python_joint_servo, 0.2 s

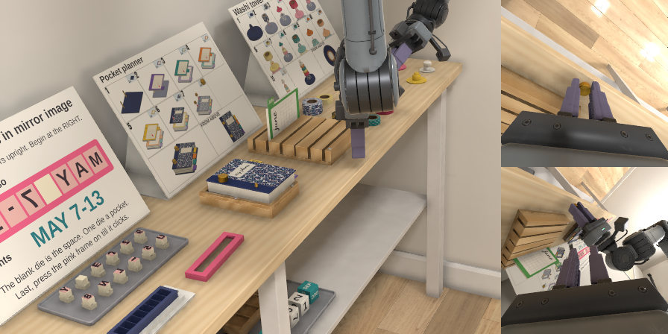R joints 8 80 -91 115 9 29 49, 143 -203 171, 18 90 -41, -77 39 50, 20. L joints -8 10 -69 96 29 -82 62, 157 -39 35, 0 -1 -100, -37 93 -1, 20. Torso joints 691. Base. Camera -454 1442 770, 47 -77 -43, -87 -48 -9
right.servo_j([0.148, 1.390, -1.588, 2.012, 0.152, 0.500, 0.860])
right.gripper.move(0.020)
left.servo_j([-0.137, 0.171, -1.208, 1.667, 0.510, -1.434, 1.082])
left.gripper.move(0.020)
torso.move(0.691)
base.move(0.000, 0.000, 0.000)

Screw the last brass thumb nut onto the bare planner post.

left.servo_j([-0.070, 0.220, -1.304, 1.795, 0.677, -1.553, 1.244])
left.gripper.move(0.000)
